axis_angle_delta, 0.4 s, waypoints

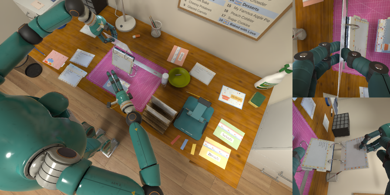R 394 -126 284, 44 88 -15, 17 8 98, 120, tips 0 -69 145, 12 68 146, -12 68 146. L 589 16 333, 35 -29 -89, -93 -1 -36, 0, tips 0 7 145, 12 -6 146, -12 -6 146. Base. Camera 218 -458 948, 28 20 -94, 55 -83 -1

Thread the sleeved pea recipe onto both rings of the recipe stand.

right position: 0.0 0.0 0.0; gripper: 12.0; thumb: 0.0 0.0 0.0; index: 0.0 -0.1 0.0; middle: 0.0 0.0 0.0
left position: -0.6 0.1 -0.2; rotation: 0.03 -1.00 0.01 1.5; thumb: 0.0 -1.3 -0.6; index: 0.0 1.1 -0.5; middle: 0.0 1.1 -0.5
base: 0.0 0.0 0.0
